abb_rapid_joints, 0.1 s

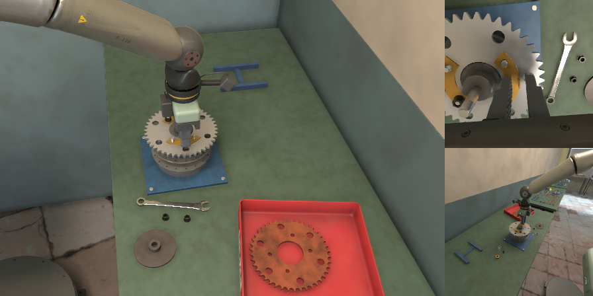R joints 31 38 38 97 -28 55 18, 577 -30 127, 0 0 -100, 0 -100 0, 16. Torso joints 537. Camera 487 -669 777, 18 66 -73, 97 -22 4
MoveAbsJ [30.5,37.8,38.2,96.8,-27.5,55.2,18.0], vmax, fine, tool0;
g_MoveTo 16.3;
Set_torso [536.6];

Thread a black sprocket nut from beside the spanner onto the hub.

MoveAbsJ [31.6,36.7,39.4,95.9,-26.9,57.3,14.7], vmax, fine, tool0;
